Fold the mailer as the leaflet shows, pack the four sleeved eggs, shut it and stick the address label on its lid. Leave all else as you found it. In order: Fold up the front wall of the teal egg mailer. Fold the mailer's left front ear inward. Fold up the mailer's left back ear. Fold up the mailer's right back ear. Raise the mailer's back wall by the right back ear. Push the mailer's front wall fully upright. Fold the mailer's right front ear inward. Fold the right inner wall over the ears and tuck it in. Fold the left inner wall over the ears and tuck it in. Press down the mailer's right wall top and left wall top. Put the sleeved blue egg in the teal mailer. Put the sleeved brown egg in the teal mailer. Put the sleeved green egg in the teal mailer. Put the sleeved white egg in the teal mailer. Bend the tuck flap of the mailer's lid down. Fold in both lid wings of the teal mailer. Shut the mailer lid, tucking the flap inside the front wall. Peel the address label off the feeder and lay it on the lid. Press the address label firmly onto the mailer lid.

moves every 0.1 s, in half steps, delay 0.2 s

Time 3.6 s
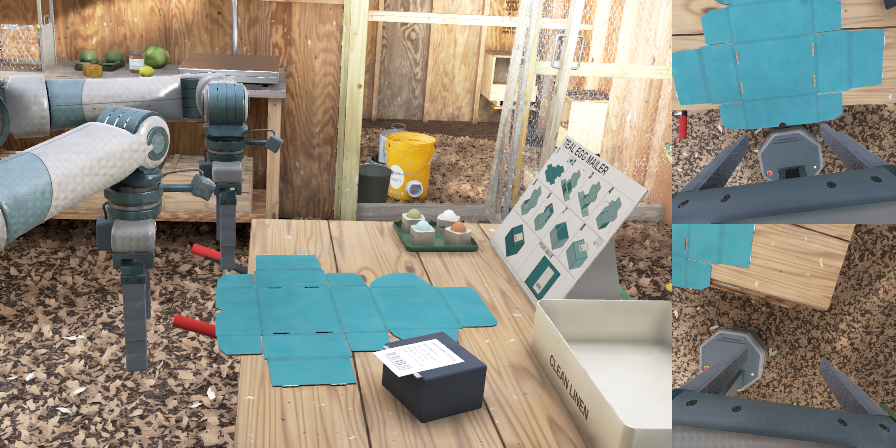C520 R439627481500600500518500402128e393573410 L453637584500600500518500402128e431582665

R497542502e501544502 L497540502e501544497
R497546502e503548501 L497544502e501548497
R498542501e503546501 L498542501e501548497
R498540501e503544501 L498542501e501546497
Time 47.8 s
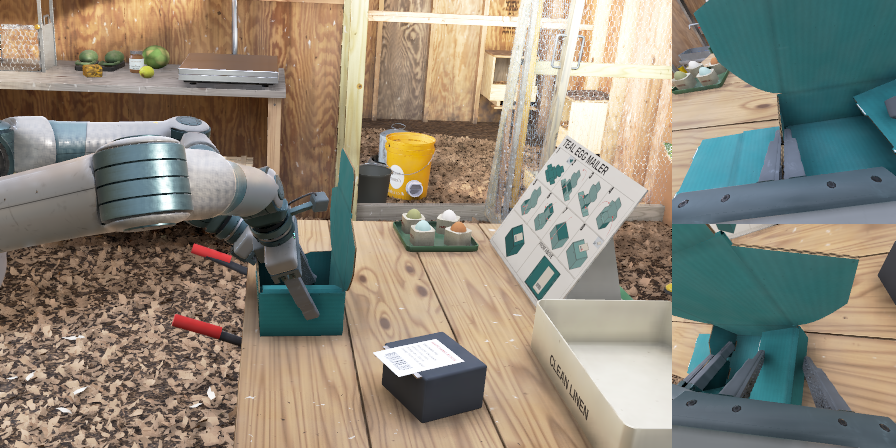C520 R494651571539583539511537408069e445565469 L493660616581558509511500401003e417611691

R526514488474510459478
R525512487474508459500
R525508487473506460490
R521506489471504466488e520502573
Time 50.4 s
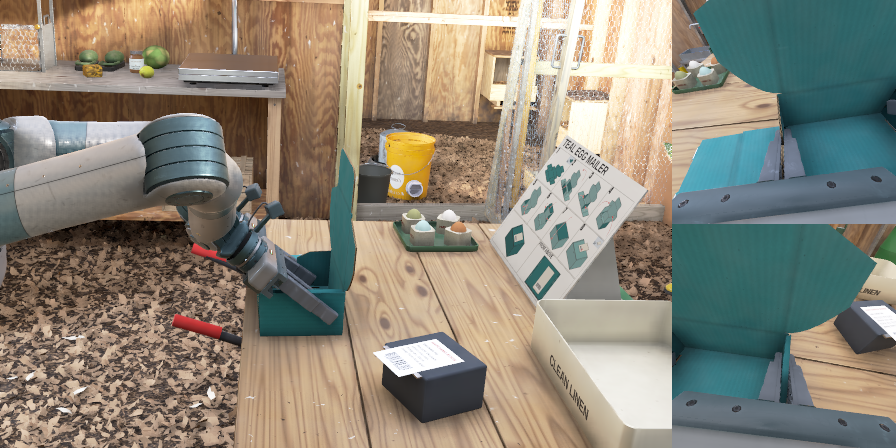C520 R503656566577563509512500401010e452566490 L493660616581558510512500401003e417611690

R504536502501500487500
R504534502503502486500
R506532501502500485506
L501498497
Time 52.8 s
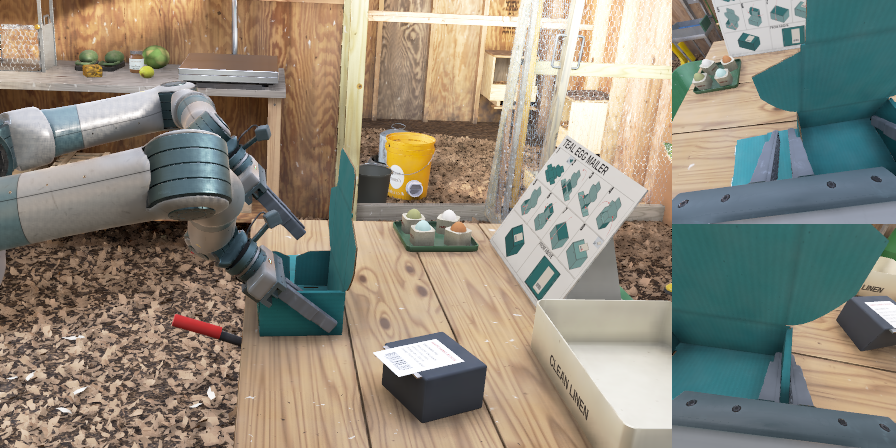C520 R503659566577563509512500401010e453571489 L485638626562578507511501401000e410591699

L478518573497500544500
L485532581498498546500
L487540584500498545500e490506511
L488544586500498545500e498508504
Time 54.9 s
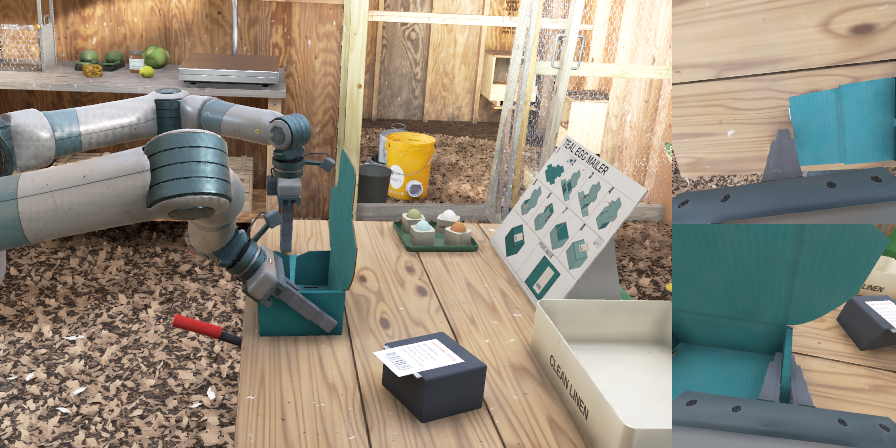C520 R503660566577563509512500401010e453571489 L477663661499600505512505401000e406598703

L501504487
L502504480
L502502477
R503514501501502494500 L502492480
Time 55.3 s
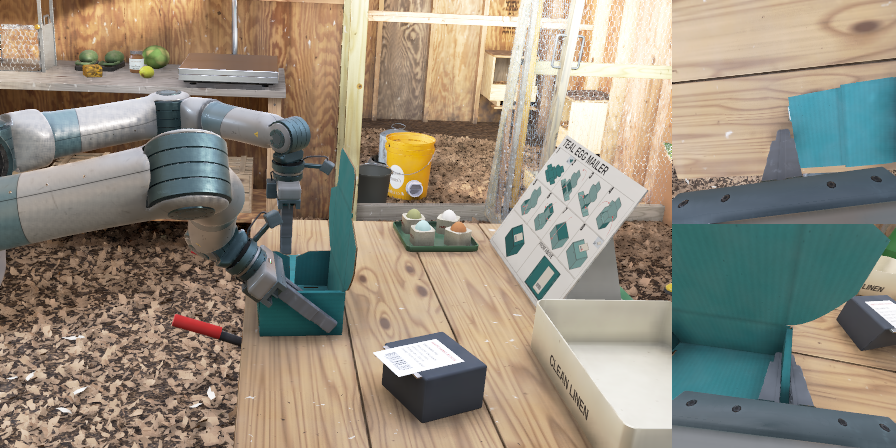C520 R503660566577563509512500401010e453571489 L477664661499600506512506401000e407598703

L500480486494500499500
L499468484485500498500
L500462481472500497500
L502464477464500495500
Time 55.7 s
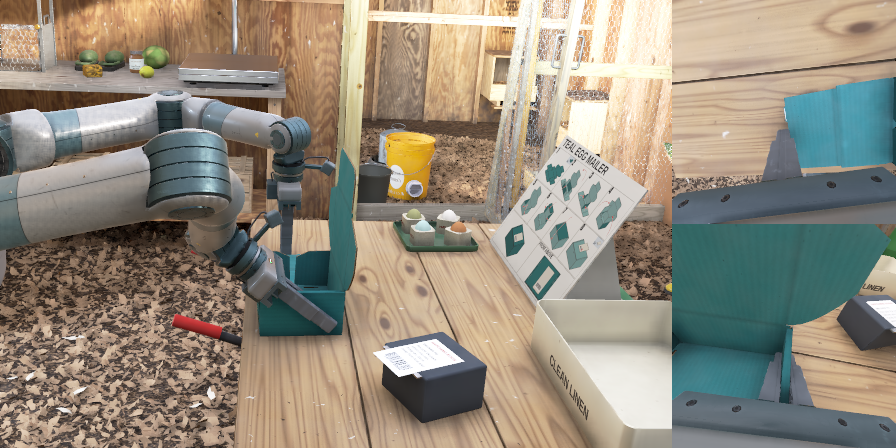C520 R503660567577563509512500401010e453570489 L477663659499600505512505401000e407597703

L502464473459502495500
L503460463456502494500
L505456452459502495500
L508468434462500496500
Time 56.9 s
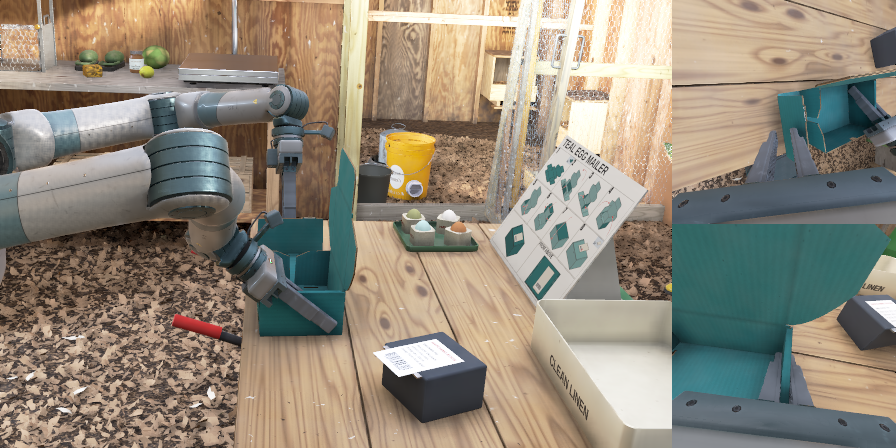C520 R503660566577564509512500401010e453570489 L480641636508588453511453413042e402600707

L511508408495494489500
L509520409498496489500
L510528415498494489504e527512476
L515534434507492484500e520504480
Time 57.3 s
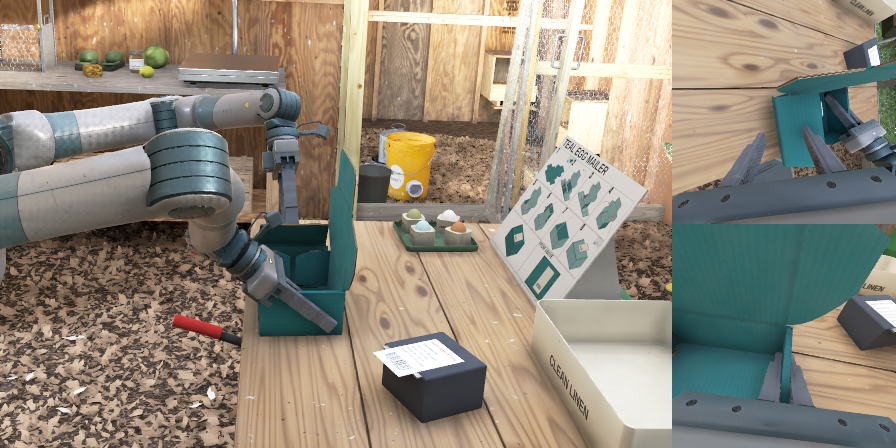C520 R503660566577564509512500401010e453570489 L482640620516584449511447416066e406602704

L519536455515486479500
L522534479523484473500
L524534492526482470500
L525530503529482467500
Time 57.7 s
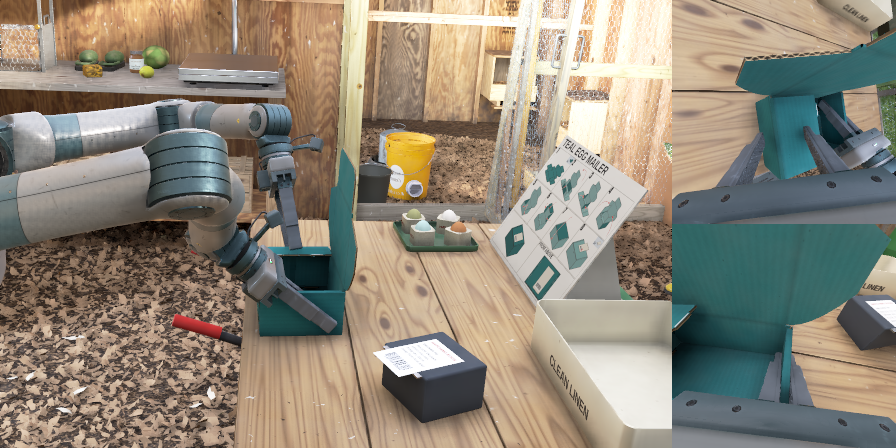C520 R503660566577564509512500401010e453570489 L484645610527584454511450414070e409602701

L525528510529484467495
L525524513531486466500
L524522516534488467492
L524518516534488467500
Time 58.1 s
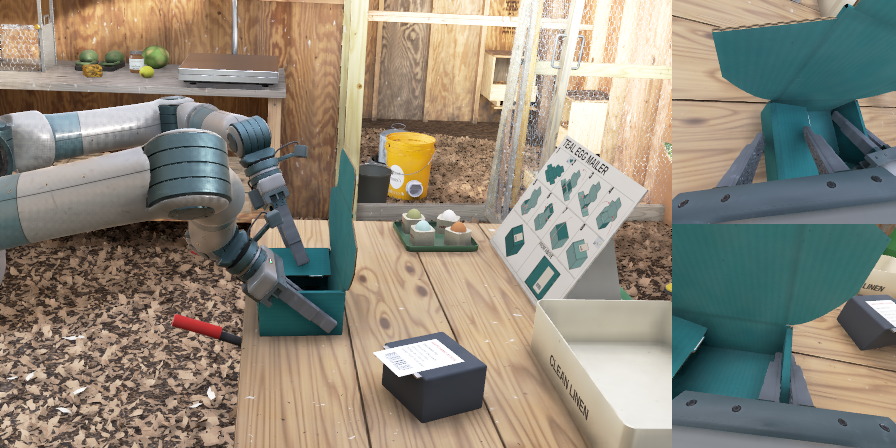C520 R503660566577564509512500401010e453570489 L489651610547584472511462408066e410600699

L524516516534490467489
L523514518536492468500
L521510518536494468488
L519506519537494472500
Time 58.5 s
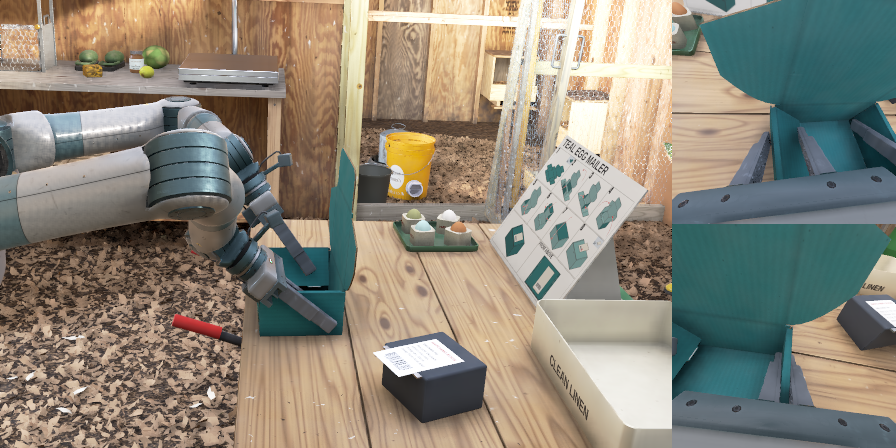C520 R503660566577564509512500401010e453570489 L493654613564577491511479403048e414601695

L517504515533496477500
L510502512522498486500
hold
hold
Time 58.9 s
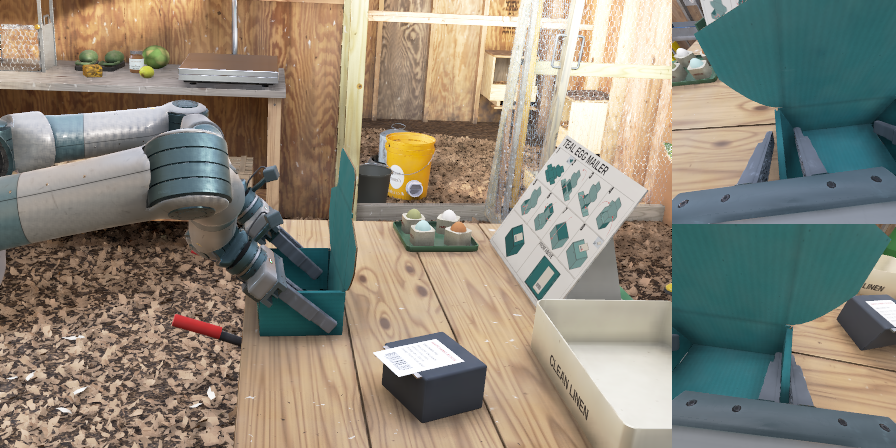C520 R503660566577564509512500401010e453570489 L496655615575566507512497401036e418602690

L501500502503500501488
hold
hold
hold
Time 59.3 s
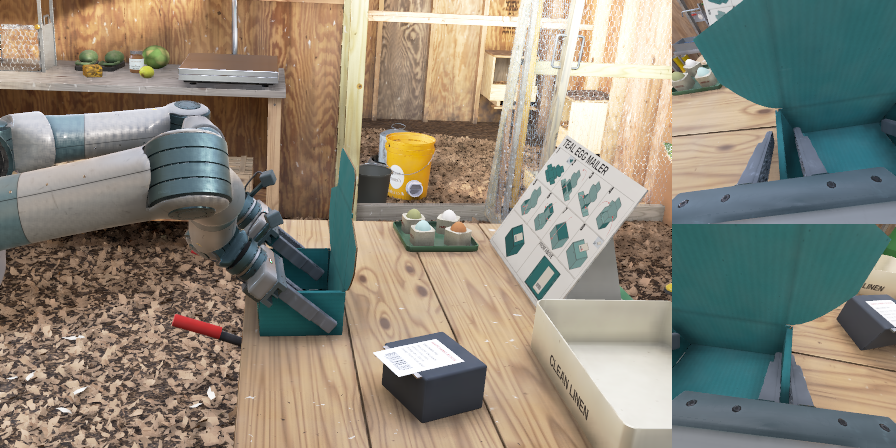C520 R503660566577564509512500401010e453570489 L496655616576564509512500401025e418601689

L500500500500500500476
hold
L499500498
L499500498500500500500
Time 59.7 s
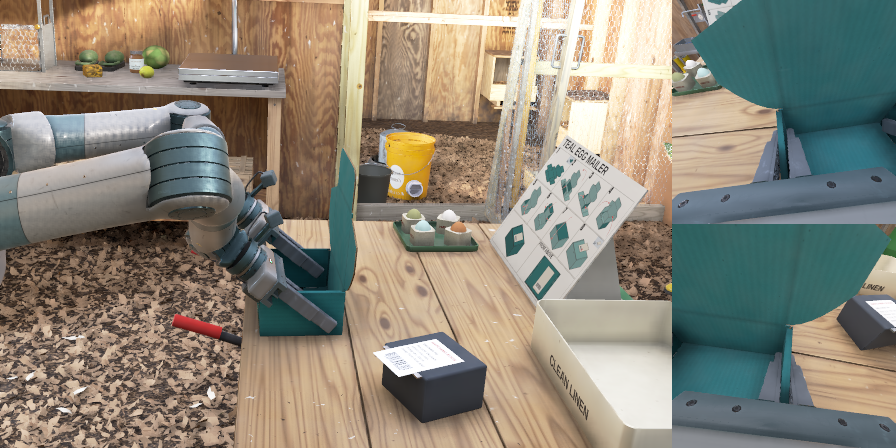C520 R503660566577564509512500401010e453570489 L496655616576564509512500401009e418601690

hold
hold
hold
R501512502501500494506 L499500498500500500506
hold
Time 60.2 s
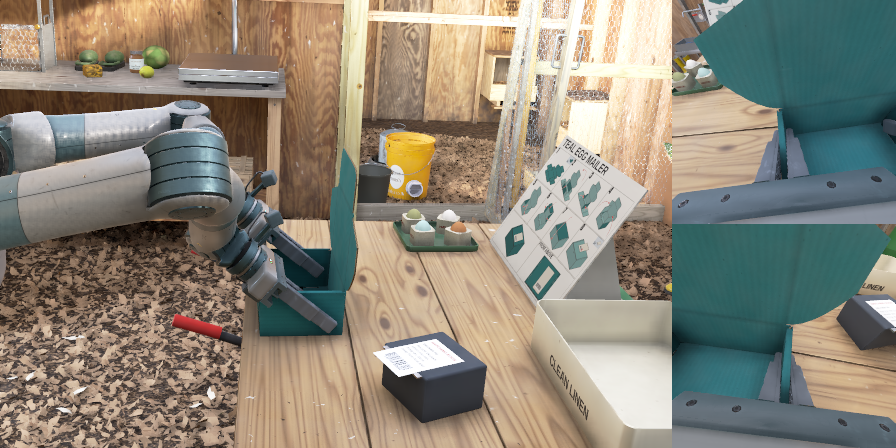C520 R503660566577564509512500401010e453570489 L496655616576564509512500401009e418601689

L499506498
R501514502502500492500 L497512499
R502518503501500487500 L497518499
R503522505502500480500 L498524501
R503524505503500479500 L501530502500500496500
L503534501501500490500
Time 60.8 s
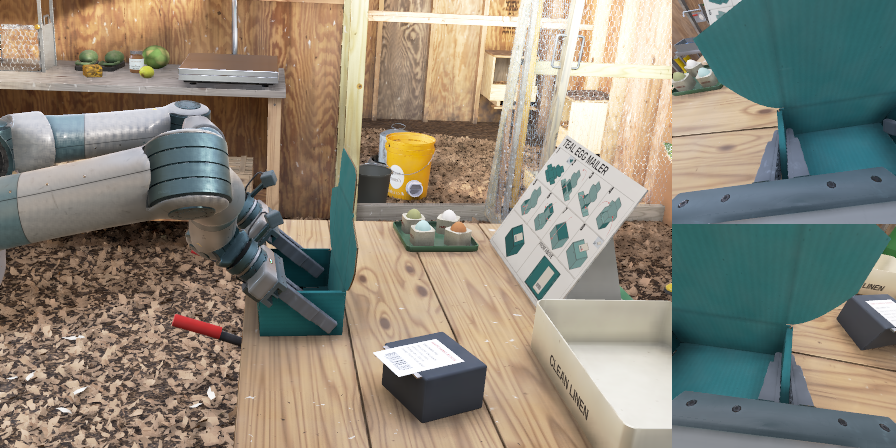C520 R503660566577564509512500401010e453571490 L496656616576564510512500401009e418602689

L507538500502500485500
L507538500502500485500
L507534500502500485500
R500524504501500483500 L506530501501500487506
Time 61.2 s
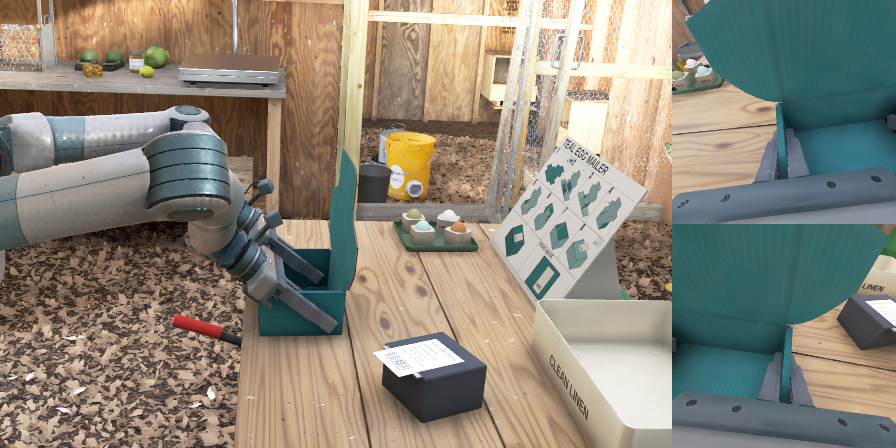C520 R503660567577563509512501401010e453571489 L496659616578562510512500401010e418605689

R498516504499500491500 L503524501500500496500
R493508504498498501516 L498514501499500506516
R493498504 L498500501499500506500
R496486505501500497500 L504486502
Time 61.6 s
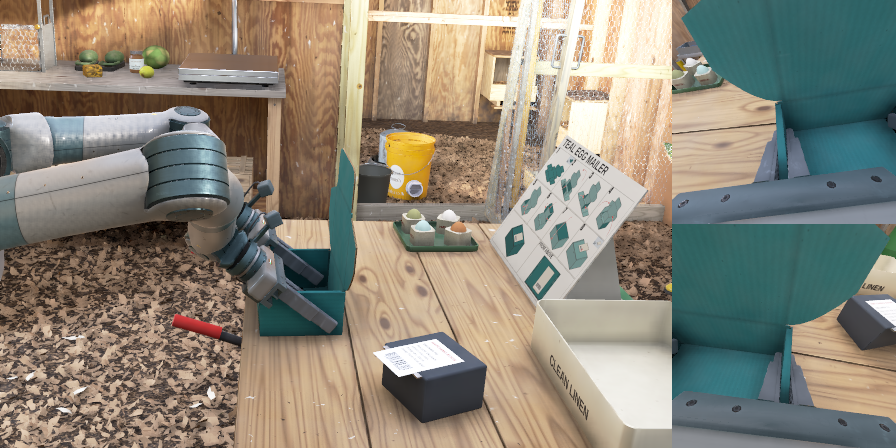C520 R503660567576564509512500401010e453571489 L496660616577564510512500401023e418605689

R498482501 L504482502
R498484501
hold
hold
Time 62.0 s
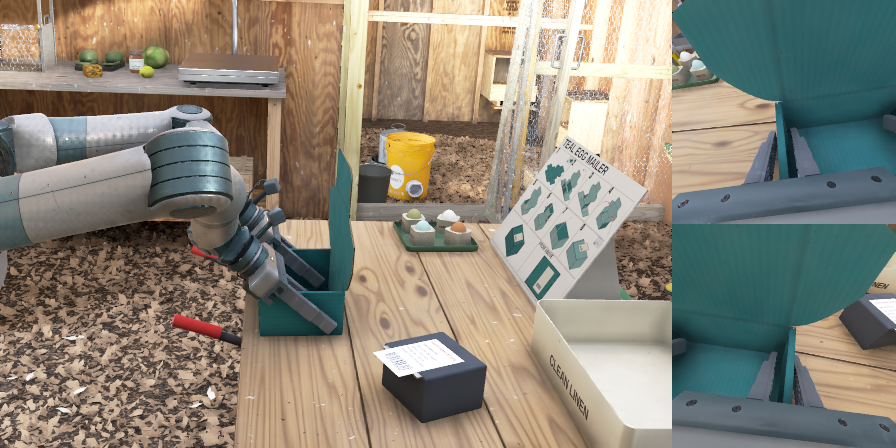C520 R502659567575565509512500401026e452569489 L496659616575566509512500401026e418603689

hold
hold
hold
hold
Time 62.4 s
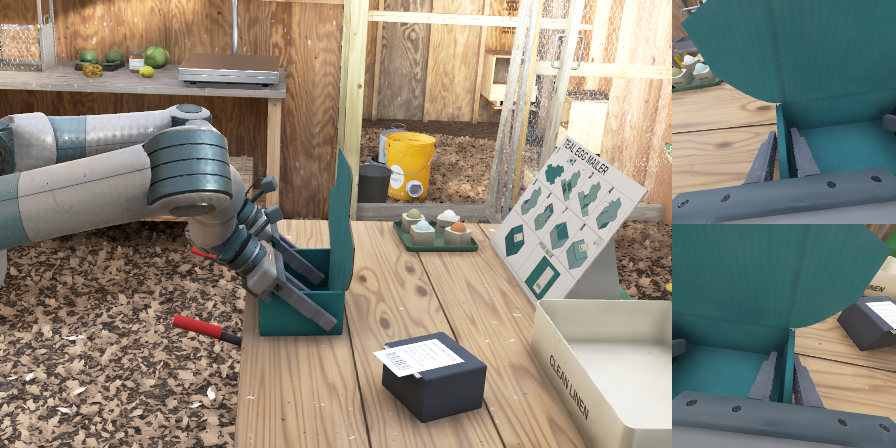C520 R502658567576564509512500401026e453569489 L496658616576565510512500401026e418603689

hold
R499500498
R498500497
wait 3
R492488498498500511500 L493488500499500510500
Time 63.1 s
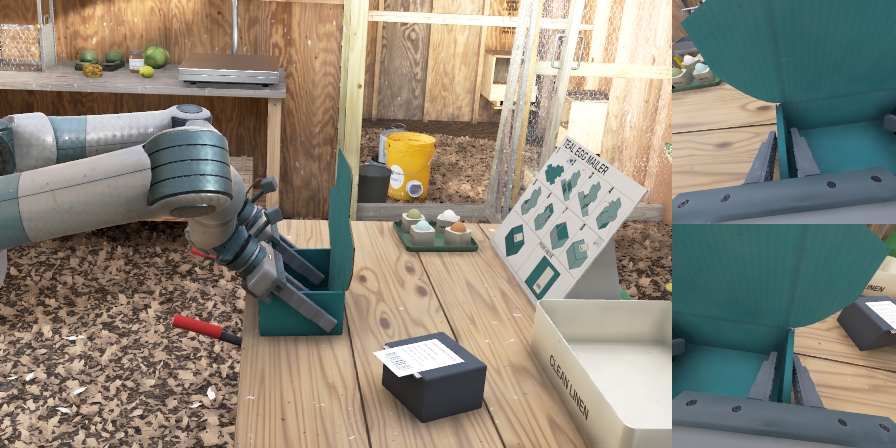C520 R502658567576564509512500401026e453569489 L496658616576565510512500401026e418603689

R485478498496500524500 L485478498498500523500
R476466496496500535500 L477464498496500535500
R472460497496500543500 L472460497495500541500
R469456496496500545500 L471458495494500546500
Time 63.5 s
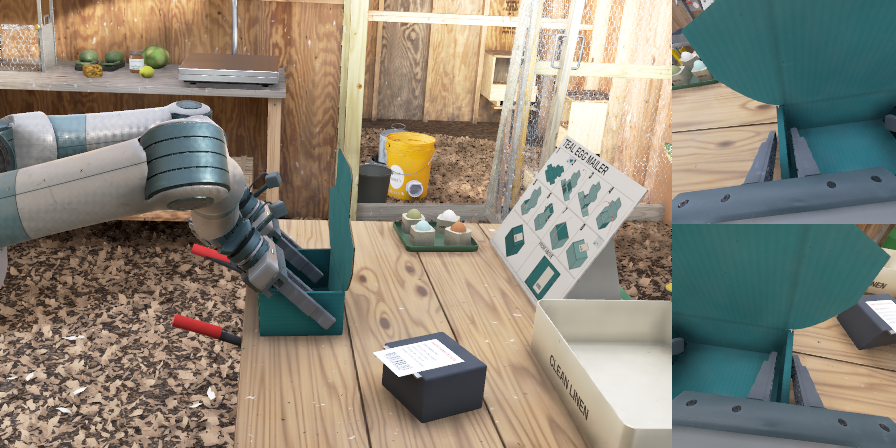C520 R500656566569572508512500401026e450564488 L494656616569572509513500401026e418599689

R468456499494500546500 L468458494494500546500
R467458500492500548500 L468458494497500547500
R466460498491502546500 L465458494498500546500
R466462498489502547500 L465462494499500548500
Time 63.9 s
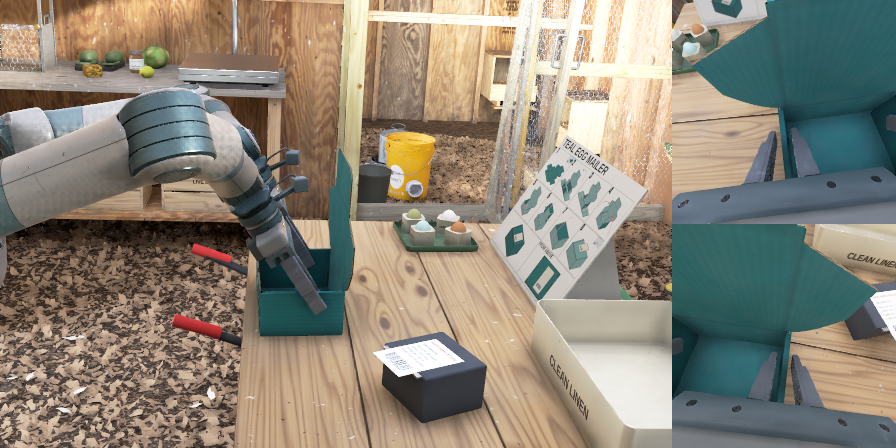C520 R496649566547588505512499401026e446556486 L490649616547588506512501401026e419590687

R464466499488502545500 L467462493501498547500
R464466499487502546500e508500540 L467466493504498547500
R464468499487502544500 L467466493503498546500
R468470499488502538500 L471470495504498540500
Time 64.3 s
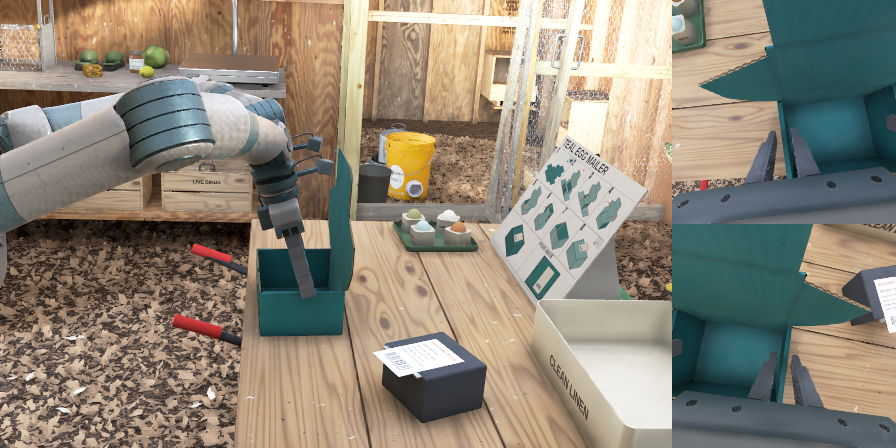C520 R490643566522598498511496401026e446554490 L484643615521598507512505401026e422584680

R474476500490500530500 L475474497501498532500
R483484499493500519500 L483484496501500521500
R491492501496500509474 L490492499501500509474
R494502502 L496504498
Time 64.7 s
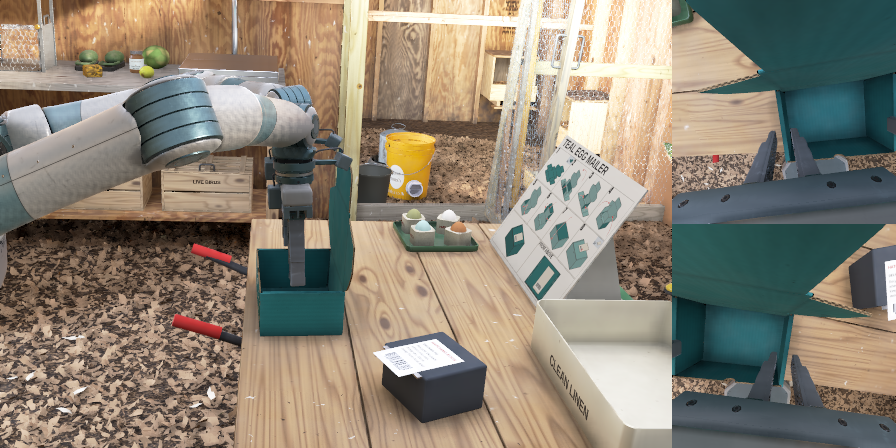C520 R486638565503600492512492401026e448555495 L480638614500600508512508401026e426581673

R497512502 L498512497
R498512504 L498512497
R499510503 L499510498
R498512501 L497512499e504504495
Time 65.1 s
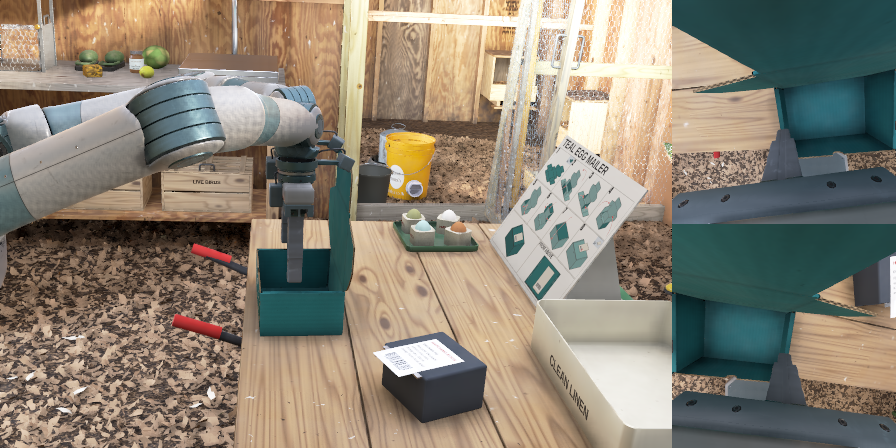C520 R485640566501600492512492401000e448556496 L480640613499600509512509401000e426582672

R497520499 L497520499e503510498
R497528499 L497528499e505514497
R497530499 L497532499
R498532501 L498532501
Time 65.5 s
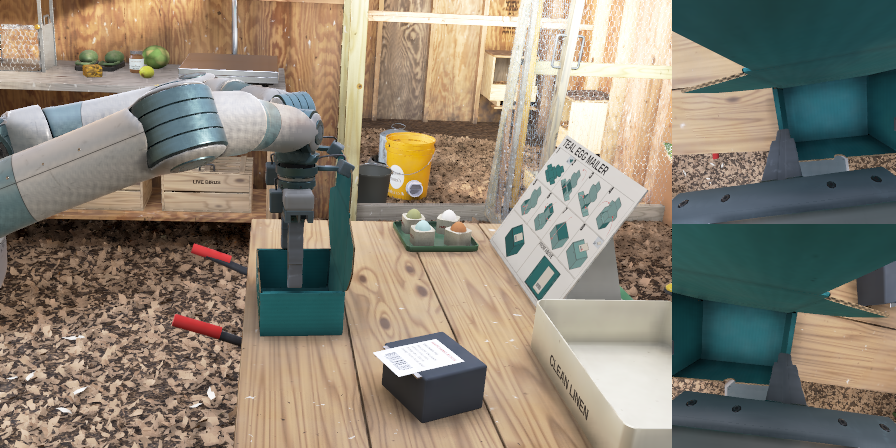C520 R485643566501600492512491401000e449557496 L480643613499600509512509401000e426583672

R497536499 L498538501
R499538498 L498540501
hold
hold
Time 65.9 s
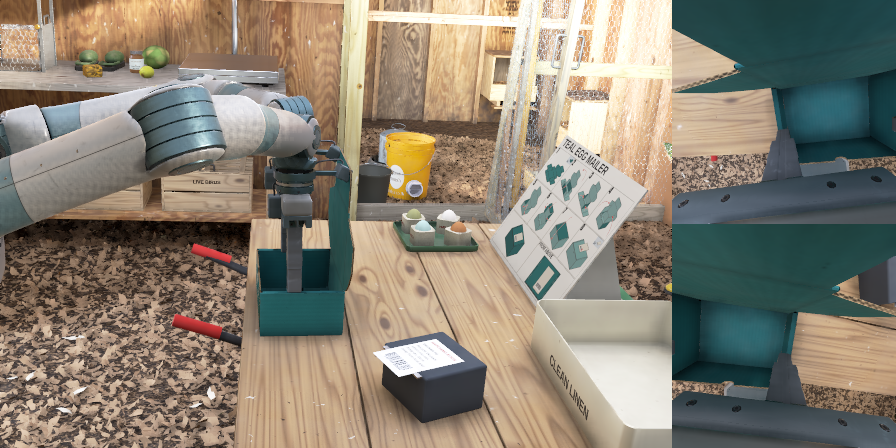C520 R485644566503600492512491401000e450558497 L480644613500600509512509401000e426583672

R499518498 L498522501
R499500498e498496501 L498504501
R499478498 L498480501
R499454498 L498456501
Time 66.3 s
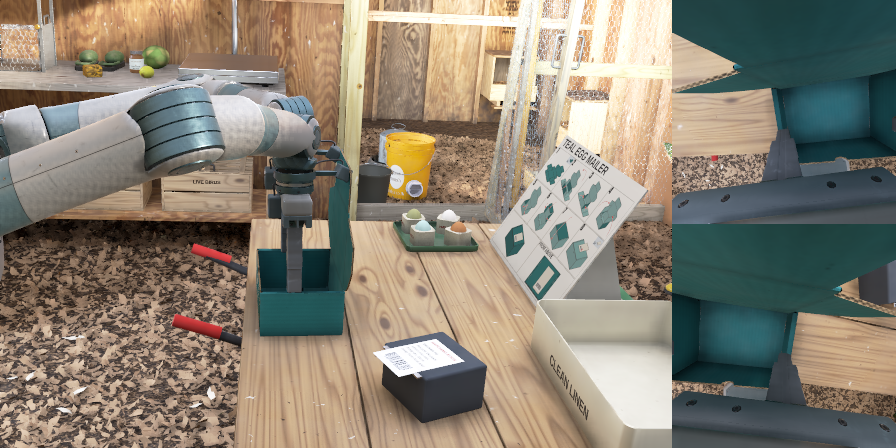C520 R485644566502600491512491401000e449558497 L480644613499600509512509401000e426583672

R496426498503500501500 L496430500
R489412493506500501500 L489416498500500500540
R475422464516498507500 L468418494500500500540e483436496
R463442431525498510500e471498383 L444430490500500500540e476434508
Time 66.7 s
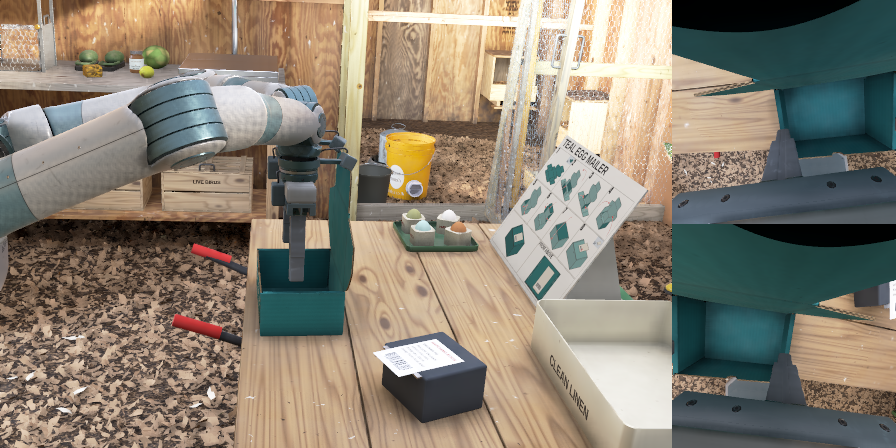C520 R485634566501600492512492401000e447554495 L480635613499600509512509401015e426578671

R453468399529498512500e464516345 L416454482500500500532e470446524
R445486386528496511500e457528338 L393476477
R443500380520496509500e452538346 L392492478
R445504379513496506500e445538360 L403498485
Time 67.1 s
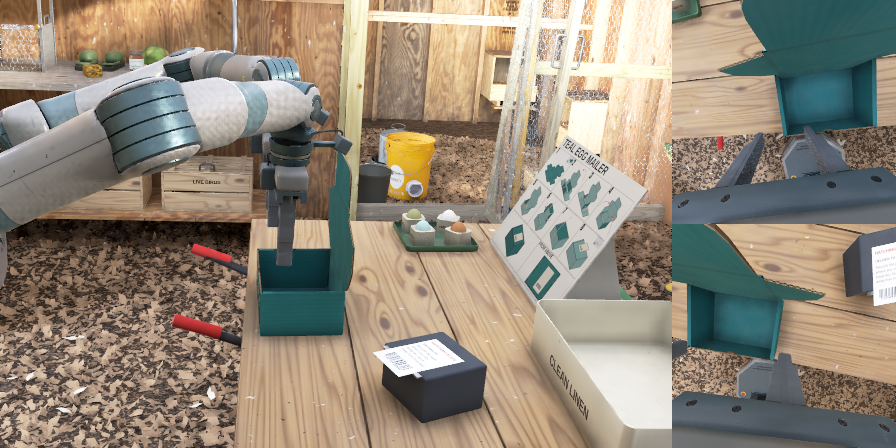C520 R479627552495600507513508401000e441554472 L468626611499600509512509401072e421568675

R448504377e438532376 L435500491
R451500373500496500500e435528390
R455496368492496495500e434522402
R459494367486496492500e434518414
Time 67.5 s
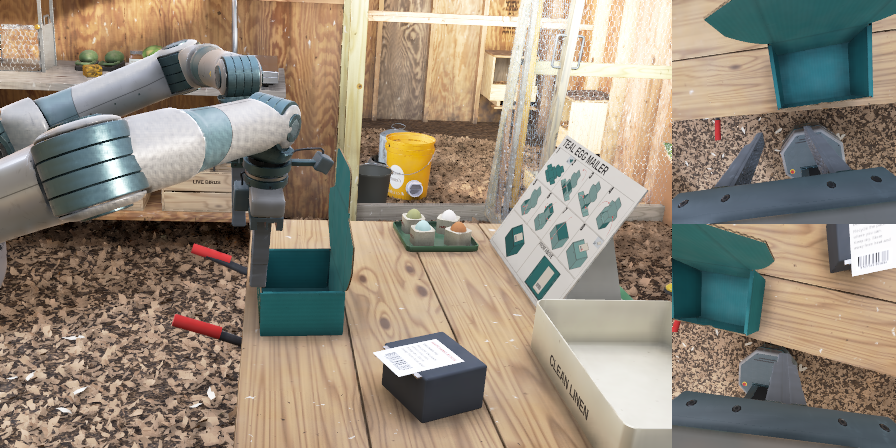C520 R470628530493599514515515402000e430560448 L456625609499600509512509401072e418567678

R464496376479496489500e440514431
R471496393477498491500e452510450
R481496429481498493500 L497500502
hold
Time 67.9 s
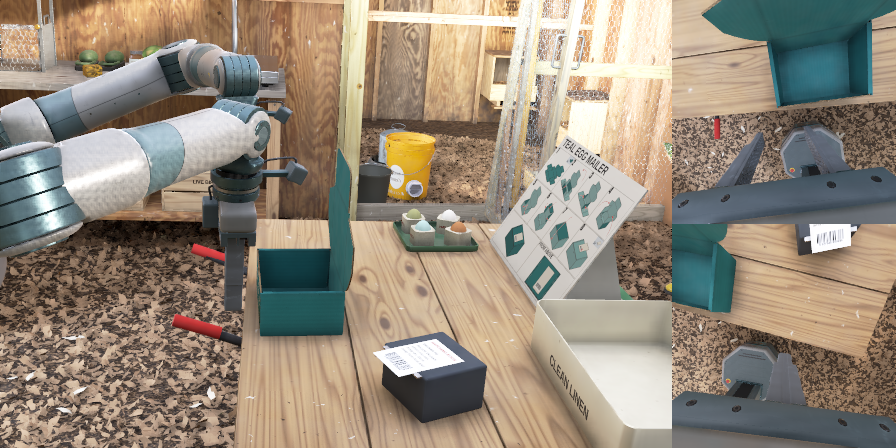C520 R464627509499600505518505402000e418563434 L455626608499600509512509401072e418567678

R496498490
hold
hold
hold
